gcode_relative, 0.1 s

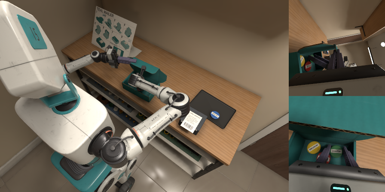R 550 -38 828, 58 2 -81, 4 -100 0, 51. L 548 77 993, 38 -92 2, -5 0 100, 2. Base. Camera -5 -419 1701, 44 34 -83, 59 -81 -2

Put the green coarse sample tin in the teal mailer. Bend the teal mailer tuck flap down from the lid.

T1 G91 G1 X0.0 Y0.0 Z0.0 A0.0 B0.0 C0.0 S40.0
T2 G91 G1 X0.6 Y-0.3 Z-1.4 A0.2 B-4.5 C0.0 S0.0
